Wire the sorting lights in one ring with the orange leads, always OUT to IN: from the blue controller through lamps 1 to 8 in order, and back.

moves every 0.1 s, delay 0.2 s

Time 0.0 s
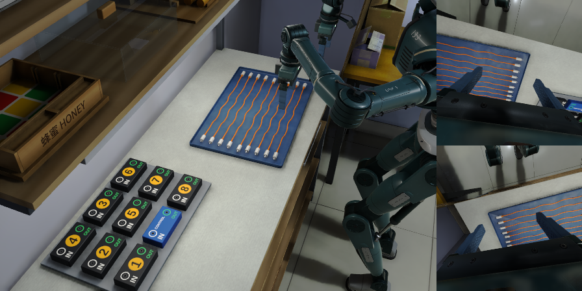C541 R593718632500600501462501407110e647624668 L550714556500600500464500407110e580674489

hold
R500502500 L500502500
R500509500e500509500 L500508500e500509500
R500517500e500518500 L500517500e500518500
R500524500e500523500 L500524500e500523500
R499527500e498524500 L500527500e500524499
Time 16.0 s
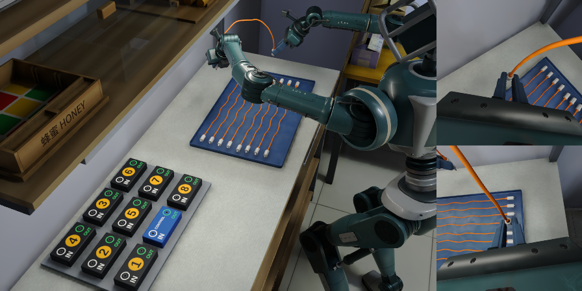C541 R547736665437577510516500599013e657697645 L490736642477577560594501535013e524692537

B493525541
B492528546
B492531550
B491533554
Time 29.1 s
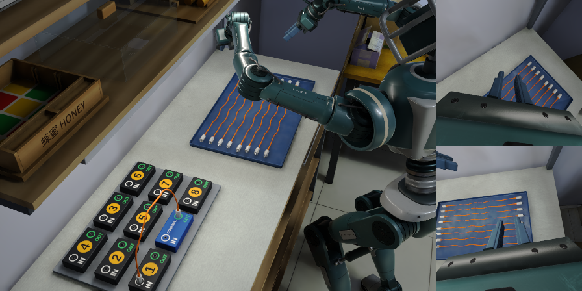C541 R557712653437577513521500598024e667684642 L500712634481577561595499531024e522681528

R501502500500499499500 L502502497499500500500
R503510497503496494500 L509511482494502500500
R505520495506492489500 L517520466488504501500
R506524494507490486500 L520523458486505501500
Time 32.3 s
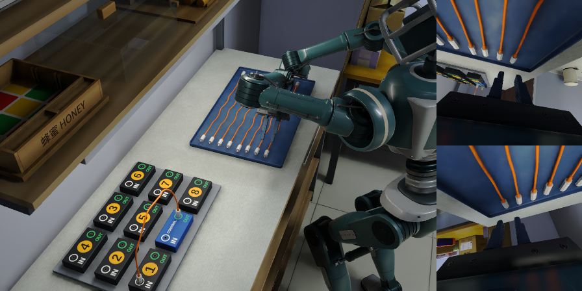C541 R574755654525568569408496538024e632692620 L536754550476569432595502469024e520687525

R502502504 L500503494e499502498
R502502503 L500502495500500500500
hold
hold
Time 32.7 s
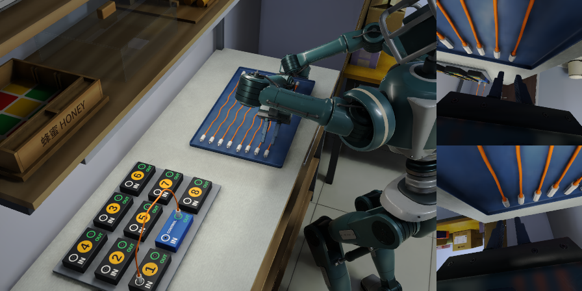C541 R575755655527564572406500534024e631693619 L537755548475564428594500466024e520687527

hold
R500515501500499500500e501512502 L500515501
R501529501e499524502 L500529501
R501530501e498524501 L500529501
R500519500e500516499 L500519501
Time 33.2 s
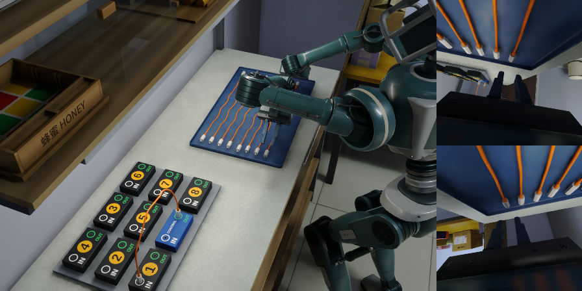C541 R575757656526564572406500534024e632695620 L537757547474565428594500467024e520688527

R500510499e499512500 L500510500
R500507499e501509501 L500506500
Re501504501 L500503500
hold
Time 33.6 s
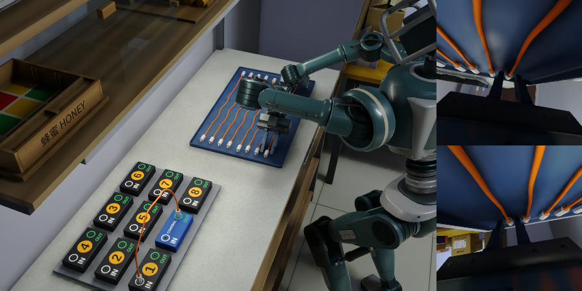C541 R575767656526564572406500534024e631703620 L537766548474564428594500467024e520693530

R500504500500500500476 L499503500500500499476
hold
L500503499
hold
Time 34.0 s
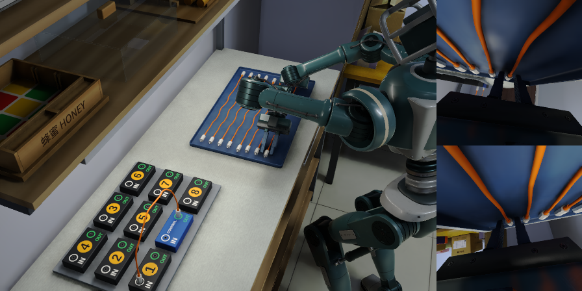C541 R575767656525564573406499533024e632704620 L537766548474564428594501466022e520693531

R500504499498500499500
hold
hold
R503486496498502502500 L497485502503499499500
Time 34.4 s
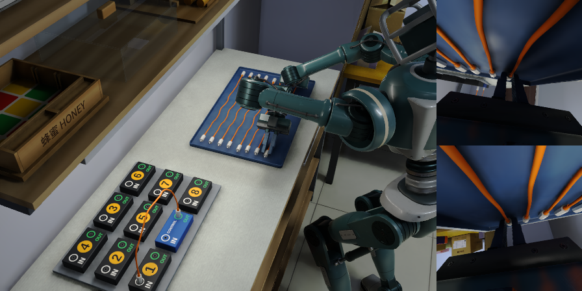C541 R575767656525563573406499534013e632704620 L536766548474564428594501466013e520693531

R508469492497504506500 L493469506505499498500
R513462489496508510500 L487464511509499497500
R517471486495510513500 L483472514511499497500
R516477486495512514500 L479477518513499497500
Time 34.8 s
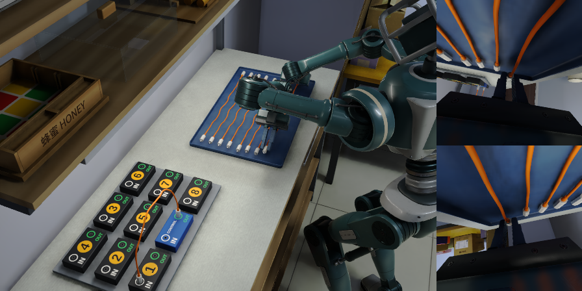C541 R577761654525566571407497536013e634698623 L535760549475567430594500467013e520690527

R515478487495512514500 L479478521513499497500
R512478487495512514500 L478479524514498497500
R509480488495512514500 L477480526514498497500e501491491
R505482489495512514500 L477482528513499496500e501492495
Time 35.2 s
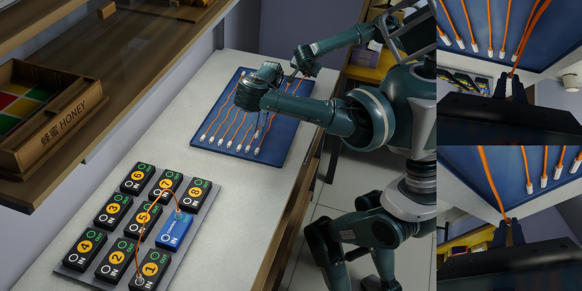C541 R584750649521576561416483551013e644689631 L527749556480580443595502469013e519685518

R503482490495512514500 L477483530513499496500e501495499
R500482491495511514500 L477483532513499497500e502495504
R497481492495511514500 L478481534513499497500
R495480492495512514500 L479480535514499497500
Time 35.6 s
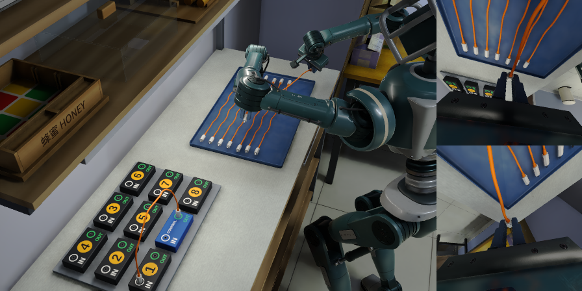C541 R587741644514584552431471566013e652685635 L517741567486590460596502472013e519682515

R493479492495512514500 L479480536514499497500
R490479492495511514500 L480480537513498497500
R488479493495511515500 L482479538513498497500
R485479493495511515500 L485479538514499497500
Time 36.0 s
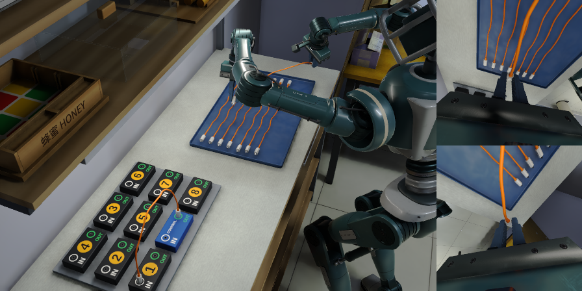C541 R585733640505590543450465579013e656682637 L507732582491597478597504474013e520680519

R482479492495511514500 L488478538514499497500
R479479491495511514500 L490479537513499497500
R477479492495512514500 L493480537513498497500
R474480493495512515500 L496481536514498497500
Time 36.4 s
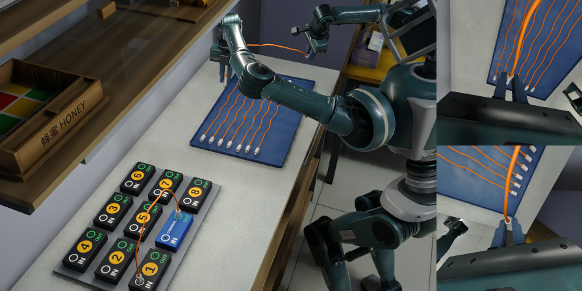C541 R580725637493593536469463588013e657680637 L501724596495600495597504477013e523679528

R473482493495511515500 L498481535514499497500
R472483493495511514500 L500483533514499497500
R472484494496511514500 L503485531513498497500
R471486494496512515500 L505487527513498496500
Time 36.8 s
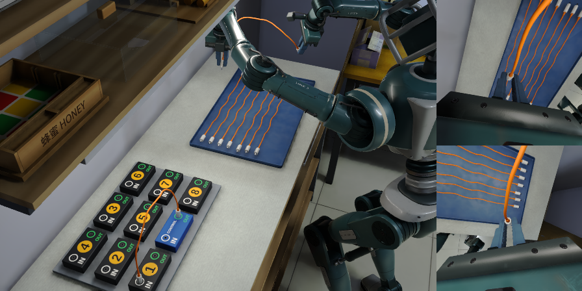C541 R568715633477593530495468595013e653679634 L498715613500599517598504480013e526678536

R472488495495512515500 L506488525514499496500
R473490497495511514500 L506489523514499497500e498500497
R474491498495511514500e491506496 L507491521513498497500e498499495
R477492498495511515500 L507491518513498496500e496503492
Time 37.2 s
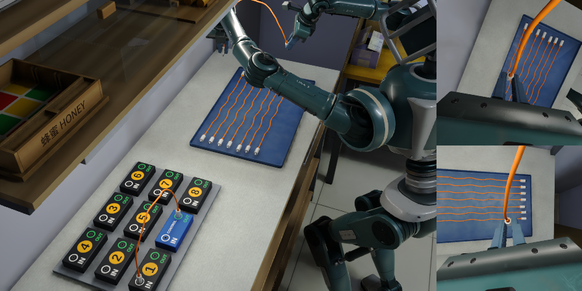C541 R558709630465589528515476596013e649678631 L499710624503594533598503483013e527678540

R479492498496511515500 L507492516514499496500
R483493497496512515500 L508494513514499496500
R487496496496511513500 L508496509513499497500
R493498497497507508500 L505498505508499498500
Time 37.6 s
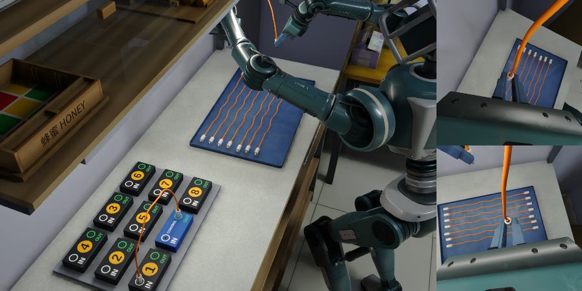C541 R546705629450582528536490593013e645680629 L502705633507584554599501485013e525679537

R497499499 L502499502
R500500500500500501500
hold
hold
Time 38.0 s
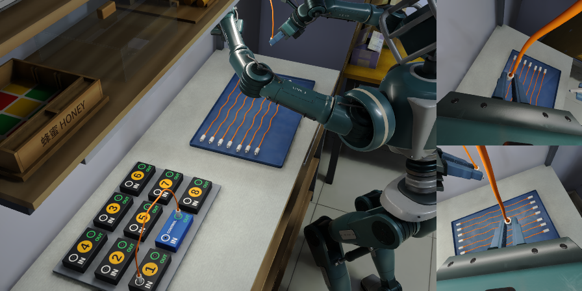C541 R543704627443577530547500588013e645681630 L504704636508577564599500487013e523682532

hold
B498503503
B496508507
B493513511
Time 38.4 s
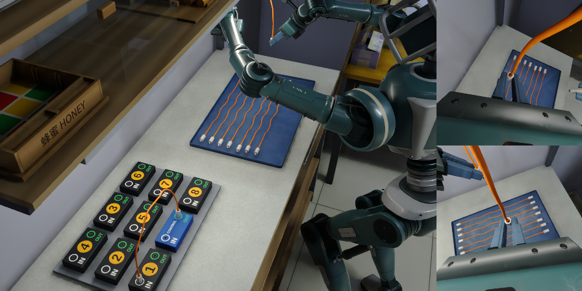C541 R543704628443576530546500589013e645682630 L504704636508577564599500487013e523682533

B490518516
B487523520
B484527524
B482531527
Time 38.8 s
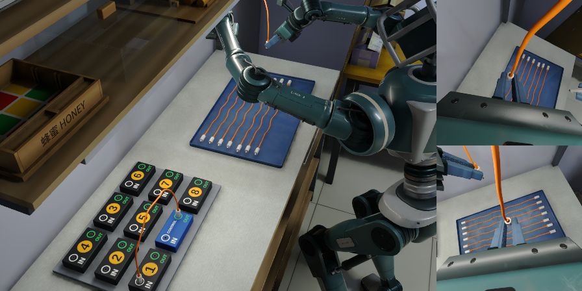C541 R537704620442577528544500590013e640682625 L498704627506577564599500490013e520682524

B481533529
B480535531
B479536532
B478537533
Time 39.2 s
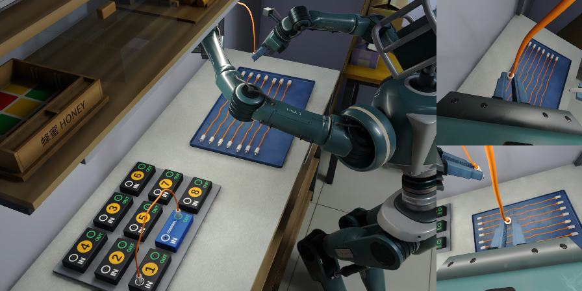C541 R524704597440576523537500593013e626682611 L484704601502577564600500497013e514682501

B478536532
B479535531
B481533529
R500500500 B483530526
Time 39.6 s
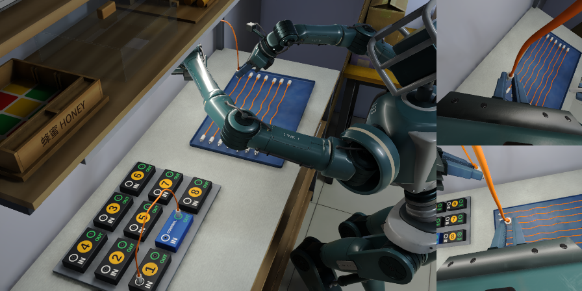C541 R510704569438577518527500596013e610682592 L470704569495577564600500507013e510682472

B485526523
B487522520
B490518516
B493513511
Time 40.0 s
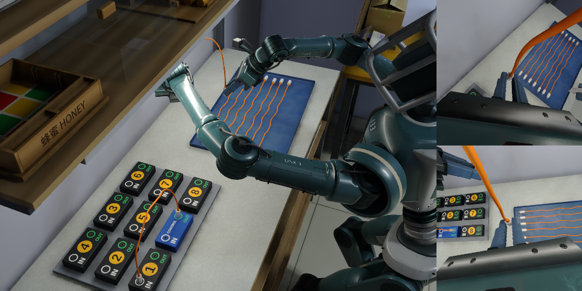C541 R500704544437577513520500598013e598682575 L461704541490577564599500515013e508682447

B496507507
B498503503
B499504503
B499508505
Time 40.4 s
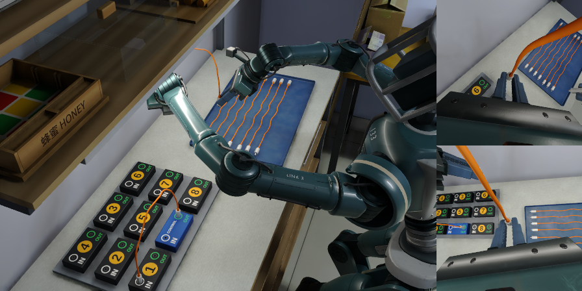C541 R497704532436577511516500599013e594682567 L457704528488577563598500519013e508682436

B498513510
B496518513
B495523517
B494527519
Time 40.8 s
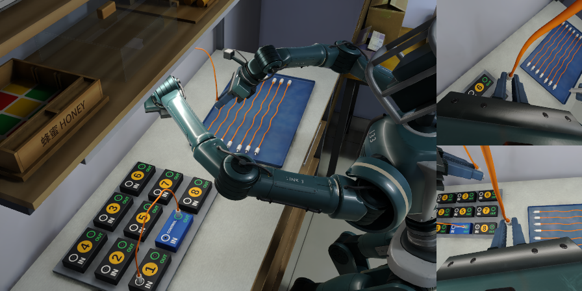C541 R494704528436576509515500599013e591682564 L455704523487577563598500520013e507682432

B494530522
B493532524
B493535526
B492537527
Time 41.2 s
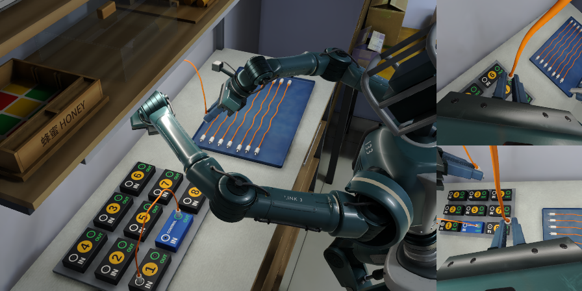C541 R487704510436576506509500600013e581682552 L447704503483577562597500526013e505682415

B492537527
B492537528
B492537528
B492537527
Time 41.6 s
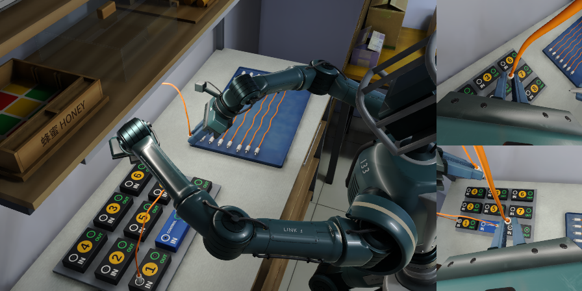C541 R477704484436577501501500600013e568682533 L439704474479577561594500533013e503682391

B492535525
B493533524
B494530522
B494526520
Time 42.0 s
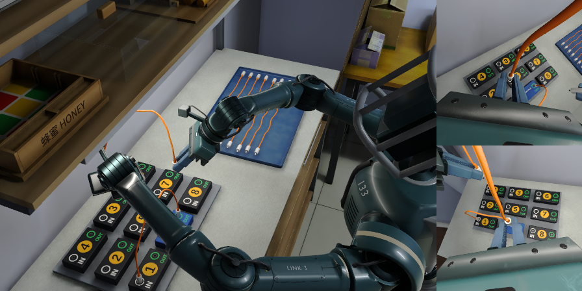C541 R470704458436577496493500600013e556682514 L432704445474577559591500541013e503682367

B495523517
B496518514
B497514510
B498509507
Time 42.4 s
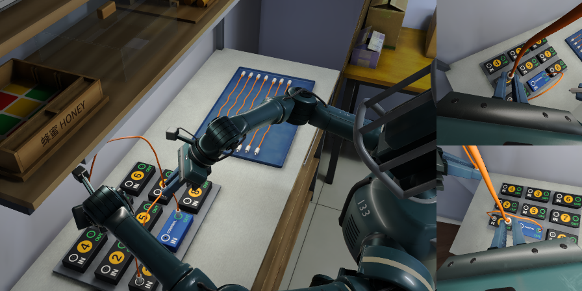C541 R466704440436577492488500599013e548682499 L429704424471577557589500545013e504682349

hold
hold
hold
hold
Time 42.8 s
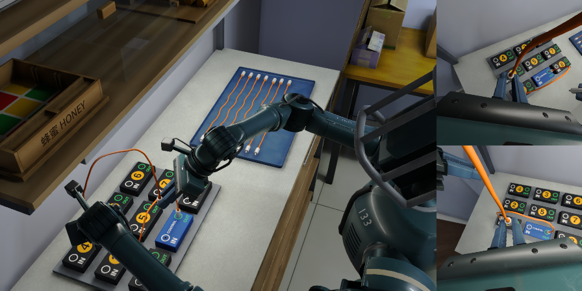C541 R464704430436576490485500599013e546682493 L428704414469577556588500548013e505682342

hold
hold
hold
hold
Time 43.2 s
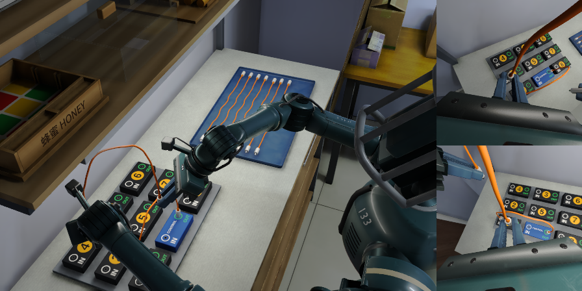C541 R464704431436576490485500599013e546682493 L428704414469577556588500548013e505682343

R499519502 L497519506
R497539505 L495538512
R495550507 L494549514
R496549506 L494547512
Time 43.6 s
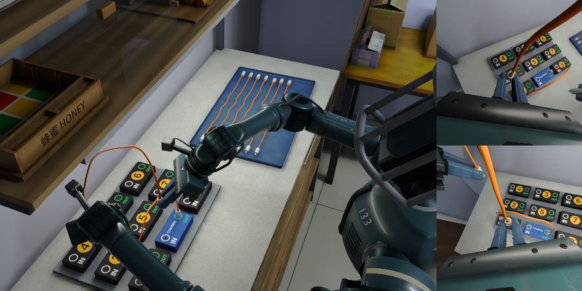C541 R464704430436576490485500599013e546683494 L428704414469577556588500548013e504683343

R499548503 L497546507
R499549501501501500500 L499546503
R492547499 L498545504
R484544498 L496542507
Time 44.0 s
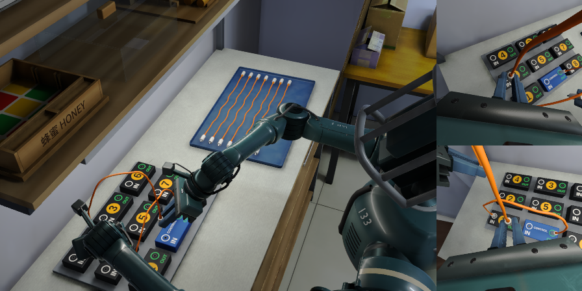C541 R463725433436576490485500599013e545694498 L425724420469577556588500548013e502692345

R482537499 L496535508
R486528499 L497527507
R493519499 L498518504
R498513499 L500513501
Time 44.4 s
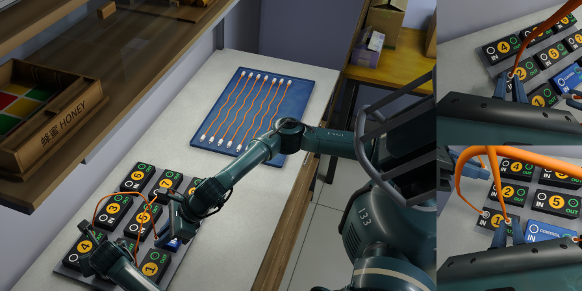C541 R457746432436577491486500599013e543703494 L424745422469577556588500548013e501700347

R500507501 L500506500
R500503500 L500503500
L500501500
R500500500
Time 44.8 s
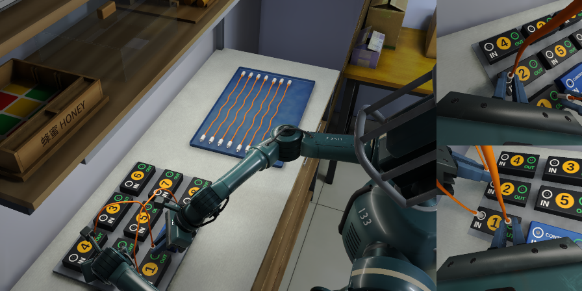C541 R456752432436576491486500599013e543707492 L423751423469577556588500548013e501703348

hold
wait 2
R501502500 L500503500
R501505501 L501506501
R501508501 L501509501
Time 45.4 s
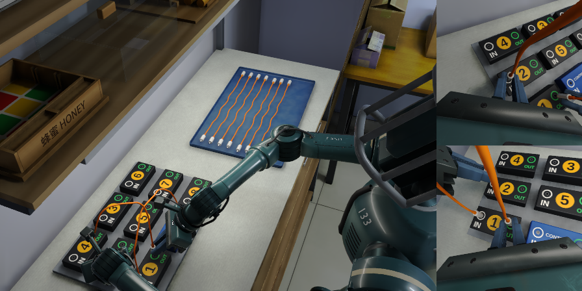C541 R456752432436576491486500599013e543707492 L423751423469577556588500548013e501703348

R500509501 L501509500
R501509500500500499500 L500509499
R501511500 L500509499
R501514500500500497500 L500512499498500498500
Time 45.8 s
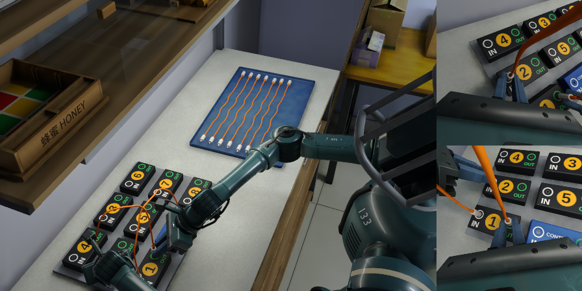C541 R456754432436576491486500599013e543708492 L424754424469577556588500548013e501704348

R501516500 L500515499
R501519500501500496500 L501517498497500498500
R502522500501500495500 L501519498497501498500
L501519498496501497500
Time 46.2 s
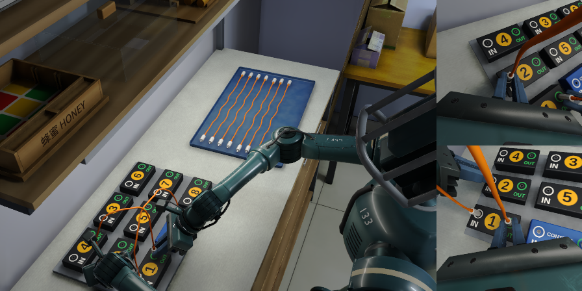C541 R456755432435576490486500599013e543709492 L424755424469576556588501548013e501705349

R502518500 L501516498
hold
hold
R501512500500500496500 L501510498498500498500
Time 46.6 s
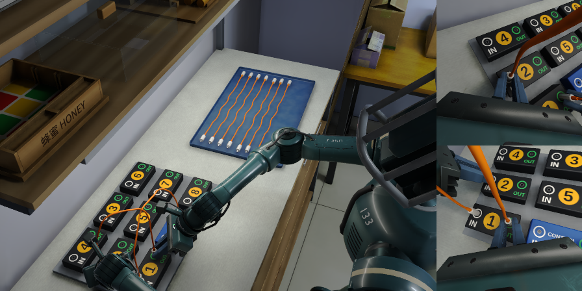C541 R456756432435576491486500599013e543710492 L424756424469577556588501548013e501706349

R501506500500500497500 L500505499499500498500
R500502500500500498500 L500501499499500499500e500496499
R500499500 L500499500500500499500e500494500
R500498500 L500498500
R500498500501500500500 L500498500500500500500
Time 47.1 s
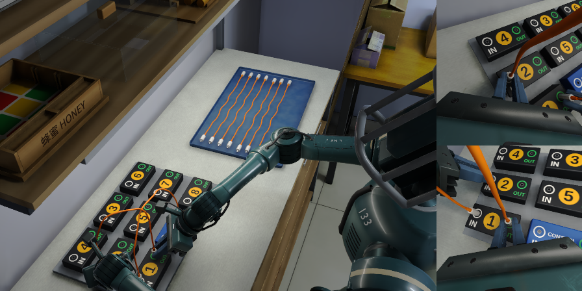C541 R456756432436576491486500599013e543709492 L424756424469577556588500548013e501705349

hold
hold
R500498500500500501511 L500498500500500500511
hold
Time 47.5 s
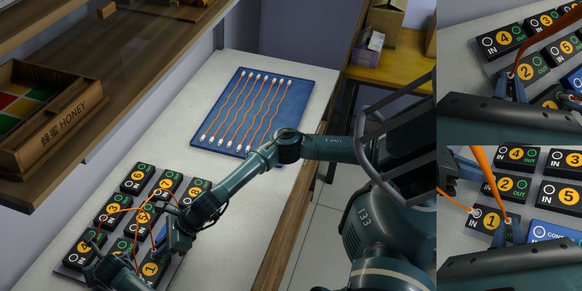C541 R456756432437577491486500599013e543709492 L423756424469577556588500548013e501704349

R500500500500500500500
R500501500
R502498500 L501499498
R513483501 L504484493
